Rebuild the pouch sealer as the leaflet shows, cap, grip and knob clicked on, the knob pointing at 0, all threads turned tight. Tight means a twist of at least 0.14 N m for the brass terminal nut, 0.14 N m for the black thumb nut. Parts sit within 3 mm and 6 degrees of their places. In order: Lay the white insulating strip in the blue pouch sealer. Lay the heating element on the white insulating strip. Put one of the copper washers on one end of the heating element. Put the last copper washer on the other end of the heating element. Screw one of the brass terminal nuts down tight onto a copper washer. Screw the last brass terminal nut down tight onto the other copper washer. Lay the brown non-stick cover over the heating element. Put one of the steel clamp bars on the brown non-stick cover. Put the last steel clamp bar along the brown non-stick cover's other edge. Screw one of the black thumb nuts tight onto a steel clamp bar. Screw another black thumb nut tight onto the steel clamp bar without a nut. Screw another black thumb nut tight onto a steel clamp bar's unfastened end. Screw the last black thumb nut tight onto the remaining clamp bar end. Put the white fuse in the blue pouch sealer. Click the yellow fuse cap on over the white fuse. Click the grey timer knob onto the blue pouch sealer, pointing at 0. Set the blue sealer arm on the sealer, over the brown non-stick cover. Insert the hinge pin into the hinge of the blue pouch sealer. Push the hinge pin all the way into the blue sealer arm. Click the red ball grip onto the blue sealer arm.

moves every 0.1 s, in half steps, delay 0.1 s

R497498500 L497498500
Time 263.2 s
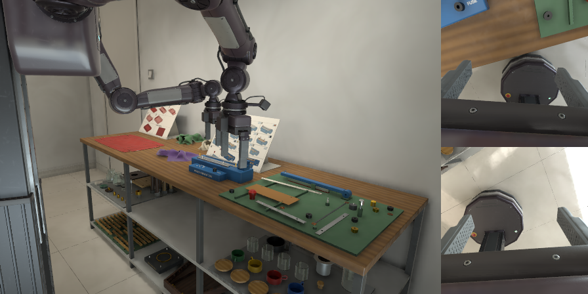C513 R508555445500600500537500407110e487458380 L492565548500600500538500407110e409522519

R497488500
R497470500
R497446502
R497422502e499446498
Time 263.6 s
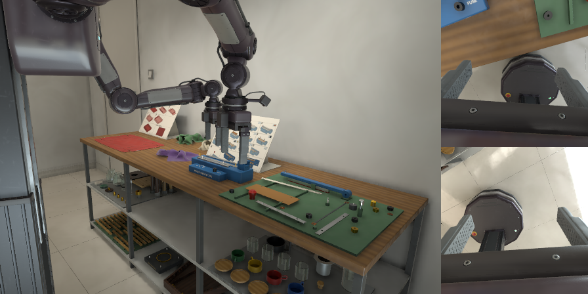C513 R508549445500600500537500407110e487456379 L492565548500600500537500407110e409522519

R496414501e497424502
R497414500e494426505
R496430501e493442508
R498450501e494454509
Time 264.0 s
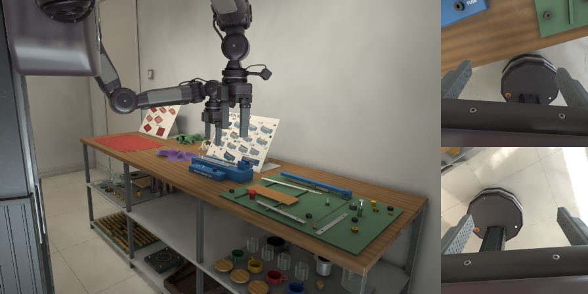C513 R508531445500600500537500407110e485440378 L492565548500600500537500407110e409522519

R498472501e498472511
hold
hold
hold
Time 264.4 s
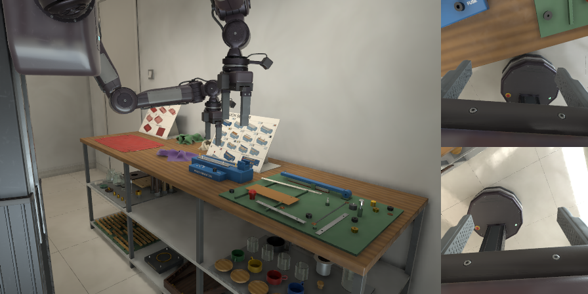C513 R508528445500600500537500407110e485437379 L492565548500600500537500407110e409522519

hold
hold
R496498501
R493496500
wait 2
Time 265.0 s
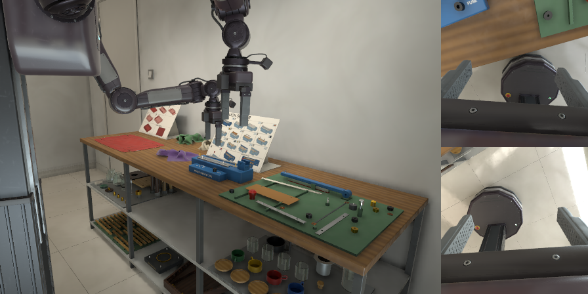C513 R507528445500600500537500407110e485437379 L492565548500600500537500407110e409522519

hold
B500500502
B500498506
B500496511
B501495518
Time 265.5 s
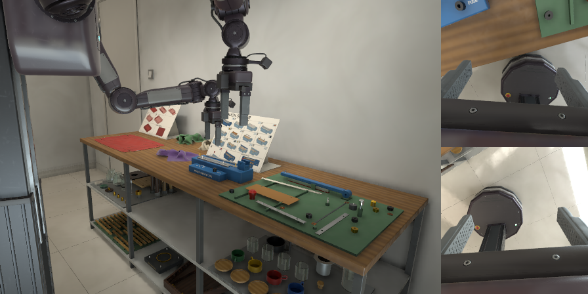C513 R508528447500600500539500408110e486437380 L491565549500600500539500408110e408522519

B501494524
B501492529
L497500502 B502490534
B502489540
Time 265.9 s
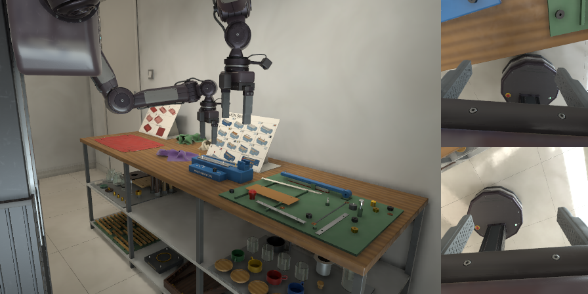C513 R510528454500600500546500411110e494437386 L485565555500600500546500411110e405522518

B502487545
B502486550
B503485555
B503484559
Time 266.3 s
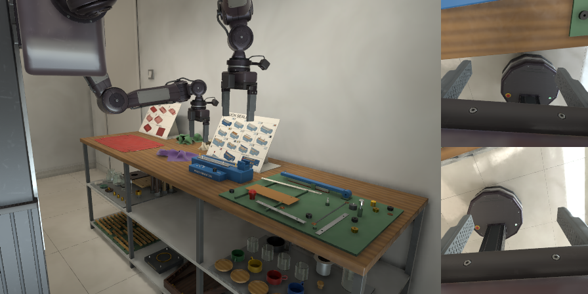C513 R511528469500600500560500420110e506437399 L470565565500600500560500420110e398522516

B503482563
B504481567
B504481570
B504480573
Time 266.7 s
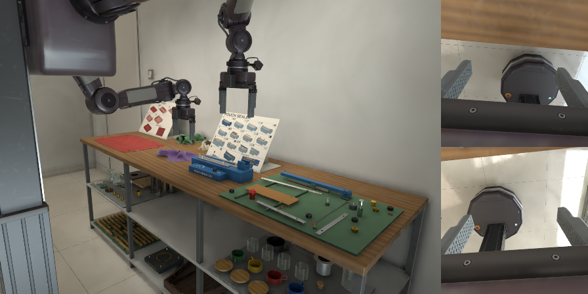C513 R511528486500600500573500432110e519437419 L453565573500600500573500432110e390522511

B504479576
B504478579
B504478581
B505477582
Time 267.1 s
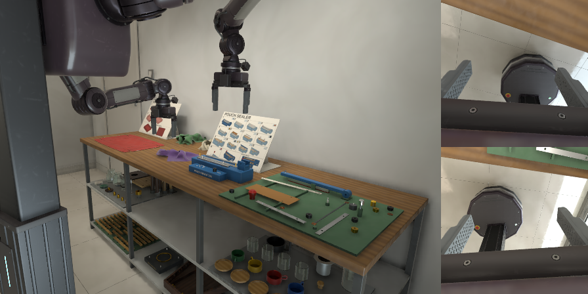C513 R505528508500600500587500451110e529437445 L429565579500600500587500451110e381522504

B505477583
B505477584
B505477585
B505476584
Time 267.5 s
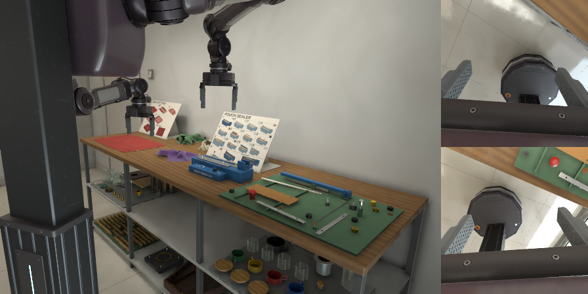C513 R491528533500600500597500477110e533437475 L398565578500600500597500478110e375522494

B504477584
B504477583
B505477582
B505478580
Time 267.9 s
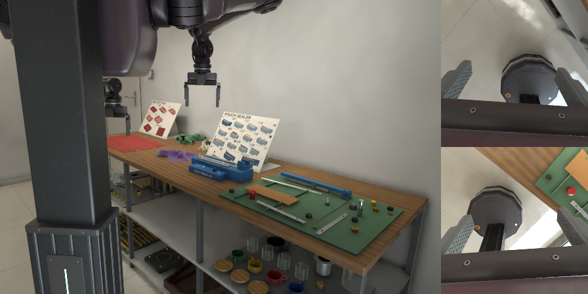C513 R476528548500600500600500500110e528437505 L375565572500600500600500500110e371522483

B504479578
B504479575
B504479573
B504481570
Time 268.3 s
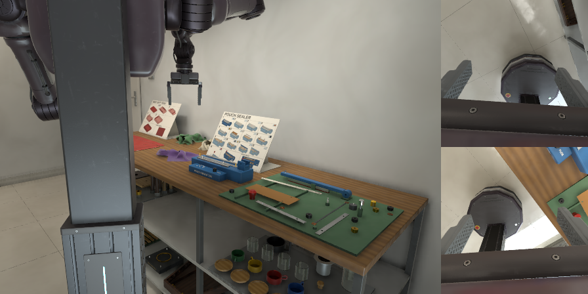C513 R457528560500600500597500523110e518437530 L353565559500600500597500523110e370522472

L500498497 B503482566
B503483562
B503484558
B503485553
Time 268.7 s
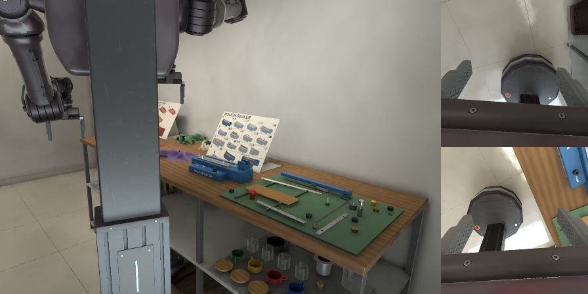C513 R437528567500600500590500544110e505437549 L335565543500600500590500544110e371522463

B502486549
B502488544
B502489539
B501491533
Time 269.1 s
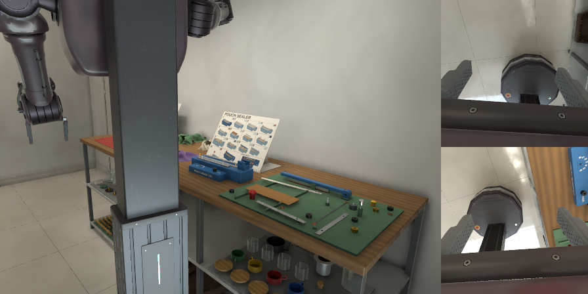C513 R425528569500600500584500555110e494437560 L327565533500600500584500555110e372522457

B501492528
B501494522
B501495517
B500497511
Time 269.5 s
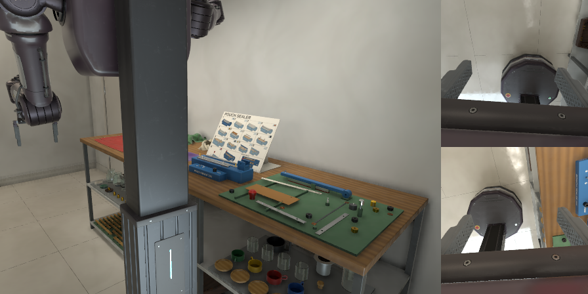C513 R417528569500600500579500562110e487437566 L323565525500600500579500562110e374522454

hold
hold
hold
hold
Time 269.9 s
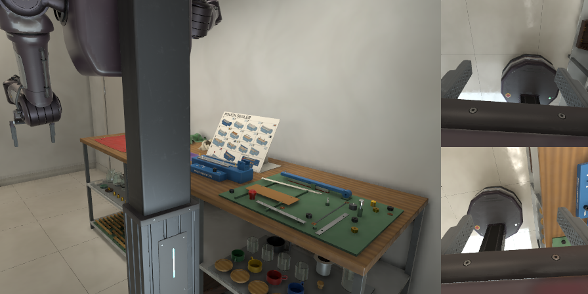C513 R416528569500600500578500562110e487437566 L322565524500600500578500562110e374522454

hold
B501500498
B503501490
B508503477
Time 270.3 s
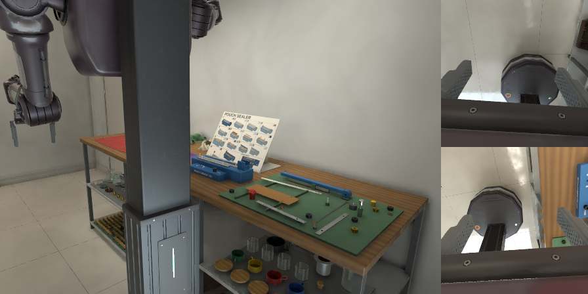C513 R418528570500600500579500561110e488437566 L323565527500600500579500561110e374522455

B512505464
B516506453
B520507443
B523507434
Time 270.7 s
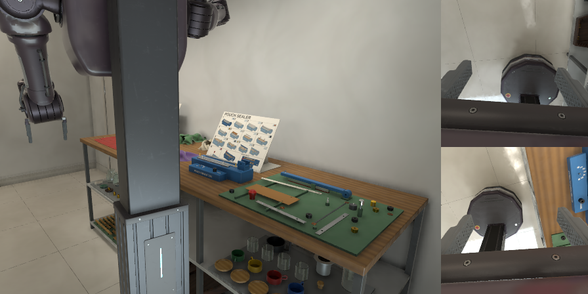C513 R428528576500600500587500550110e497437563 L329565546500600500587500550110e369522469

B525508429
B525508427
B525508426
B524508428
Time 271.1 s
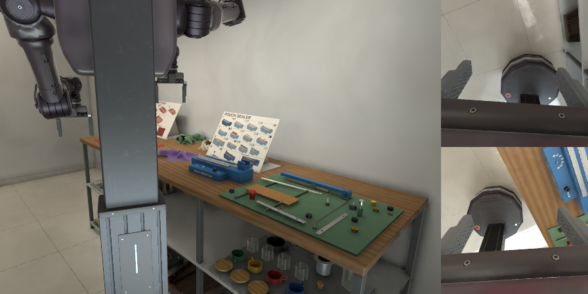C513 R451528584500600500596500527110e513437555 L347565579500600500596500527110e367522491

B523508433
B521507440
B518506449
B513504461
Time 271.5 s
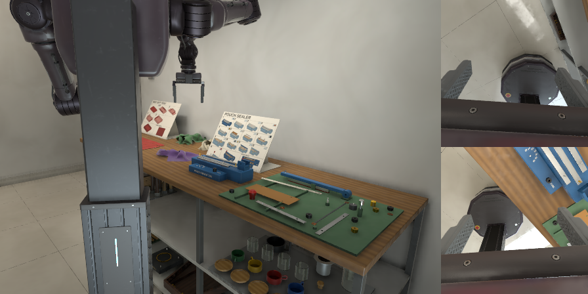C513 R466528586500600500599500511110e525437546 L363565598500600500599500511110e369522511

B509503473
B504502486
hold
hold
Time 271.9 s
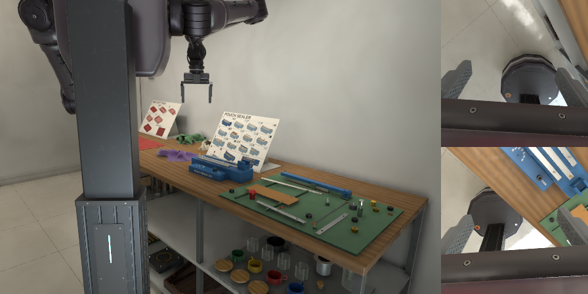C513 R472528586500600500600500506110e528437542 L369565603500600500600500506110e371522515

hold
hold
hold
hold
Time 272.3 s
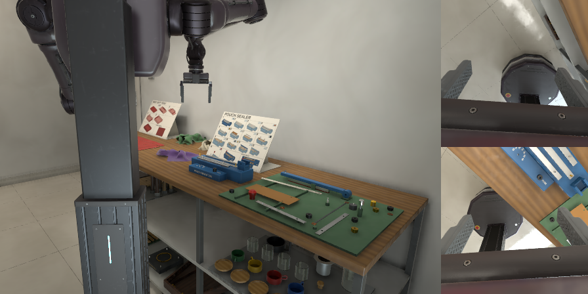C513 R471528586500600500600500506110e527437543 L369565603500600500600500506110e371522516

hold
hold
hold
hold
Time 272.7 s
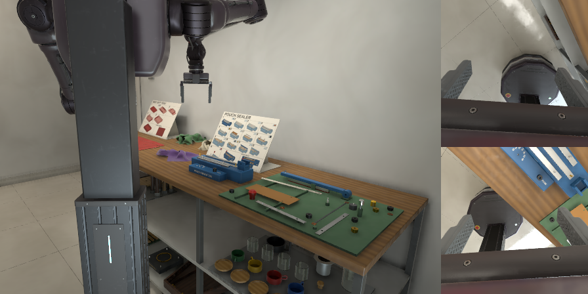C513 R471528585500600500600500506110e527437543 L369565603500600500600500506110e371522515

hold
R495502496500500503500
R489504495498498507500
R484506495497498510500
R479510495496498515500e507524500
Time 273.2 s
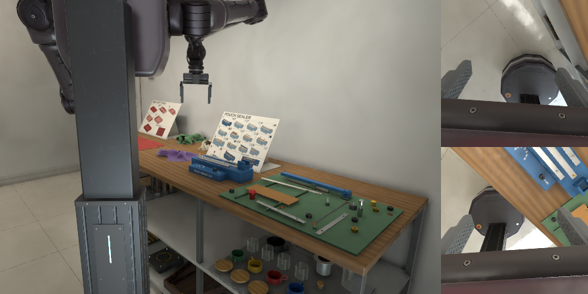C513 R470529585497600498600504507110e528438543 L369565603500600500600500506110e371522516

R476512495497498520500e514532495
R474514494496498522500e515534494
R470512497496498525500e519536491
R470512497497498530500e518540487
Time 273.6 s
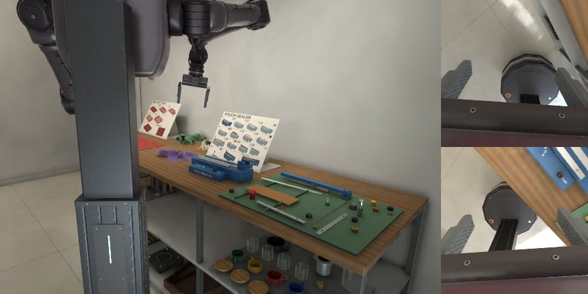C513 R464532585479598495597521508110e532445540 L369565603500600500600500506110e371521516

R473510500499498533500e520542480
R479508505500500534500e527544476
R487506509503502535500e525544470
R498504514506504535500e528542467
